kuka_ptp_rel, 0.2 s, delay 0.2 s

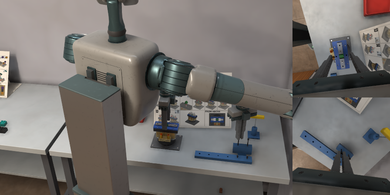R joints 63 56 -92 110 -114 73 4, 507 -325 949, 0 0 -100, 80 -60 0, 7. L joints 70 17 -105 122 62 -83 42, 380 13 975, 0 0 -100, 92 38 0, 70. Torso joints 929. Base. Camera -837 -801 2019, 68 52 -52, 59 -81 -4

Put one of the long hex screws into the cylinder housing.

R: PTP_REL {A1 1.32, A2 0.19, A3 0.74, A4 2.27, A5 1.06, A6 1.95, A7 2.41}
R: GRIP(0.0)
L: PTP_REL {A1 0.26, A2 6.57, A3 -2.54, A4 3.30, A5 -2.31, A6 2.21, A7 -5.74}
L: GRIP(52.0)
